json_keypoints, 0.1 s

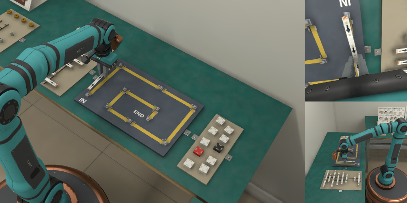R 542 -40 48, 0 0 -100, 16 99 0, 13. Camera -392 -541 1179, 60 18 -78, 36 -93 7
{"arm": {"points": [542.7, -39.8, 168.4, 539.5, -55.9, 48.4, 544.9, -23.5, 48.4]}}

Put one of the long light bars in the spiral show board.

{"arm": {"points": [542.3, -46.8, 162.3, 540.3, -56.6, 42.3, 545.1, -37.2, 42.3]}}
